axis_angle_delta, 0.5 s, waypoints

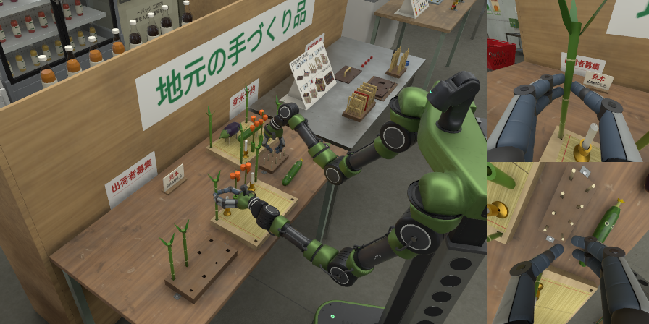R 539 -554 131, -9 -9 -99, -98 -16 11, 12, tips 0 -15 145, 12 14 146, -12 14 146. L 728 -151 177, 99 -11 -6, -11 -99 2, 7, tips 0 12 146, 12 -12 147, -12 -13 147. Base. Camera 465 1050 1372, 10 -76 -64, -99 -16 3

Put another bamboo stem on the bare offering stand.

right position: 0.0 0.0 0.0; gripper: 1.2; thumb: 0.0 0.0 0.0; index: 0.0 0.1 0.0; middle: 0.0 0.1 0.0
left position: 0.0 0.0 -2.4; rotation: 0.26 0.94 0.24 0.1; gripper: 0.0; thumb: 0.0 -0.7 -0.3; index: 0.0 0.7 -0.2; middle: 0.0 0.5 -0.1
base: 0.0 0.0 0.0
